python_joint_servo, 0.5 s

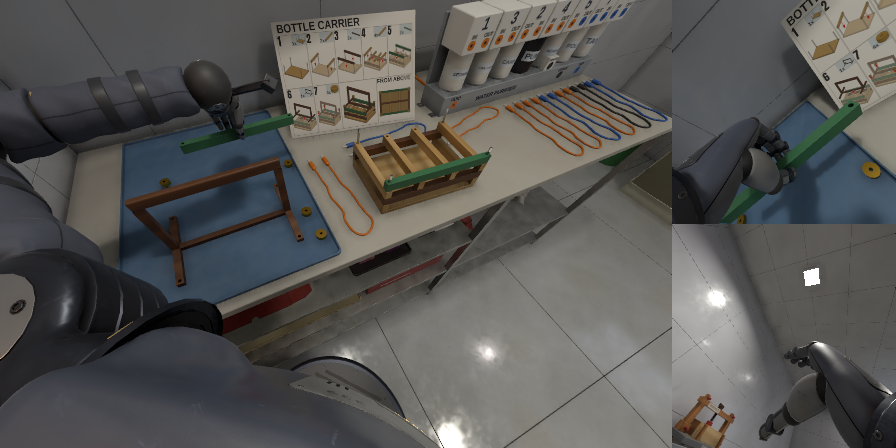R joints 137 20 -67 101 22 -77 70, 417 18 788, 98 20 -2, 1 6 100, 96, tips 15 -12 123, 21 106 124, 4 106 125, -13 107 122, -28 104 102. L joints 96 80 -100 112 43 -76 83, 528 481 132, 13 12 -99, -72 -67 -17, 13, tips 16 -30 125, 21 -58 126, 4 -56 125, -12 -54 122, -27 -53 109. Torso joints 624. Base. Head 25 55. Camera 116 30 524, 52 24 -82, 42 -91 0
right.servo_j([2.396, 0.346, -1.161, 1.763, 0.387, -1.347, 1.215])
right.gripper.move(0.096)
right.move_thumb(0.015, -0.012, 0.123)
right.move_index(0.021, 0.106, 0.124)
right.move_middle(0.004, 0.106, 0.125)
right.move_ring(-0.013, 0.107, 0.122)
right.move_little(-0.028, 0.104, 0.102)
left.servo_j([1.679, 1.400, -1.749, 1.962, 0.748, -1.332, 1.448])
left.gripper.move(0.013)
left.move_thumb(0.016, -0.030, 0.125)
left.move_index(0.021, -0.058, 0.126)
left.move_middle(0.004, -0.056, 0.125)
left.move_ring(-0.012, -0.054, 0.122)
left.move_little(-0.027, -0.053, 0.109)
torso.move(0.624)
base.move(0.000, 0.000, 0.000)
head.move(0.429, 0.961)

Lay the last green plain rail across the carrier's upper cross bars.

right.servo_j([2.398, 0.346, -1.160, 1.758, 0.390, -1.343, 1.212])
left.servo_j([1.714, 1.040, -1.715, 1.949, 0.836, -1.590, 1.647])
left.gripper.move(0.000)
left.move_thumb(0.015, -0.037, 0.123)
left.move_index(0.021, -0.055, 0.125)
left.move_middle(0.004, -0.055, 0.125)
left.move_ring(-0.013, -0.052, 0.122)
torso.move(0.622)
head.move(0.431, 0.959)
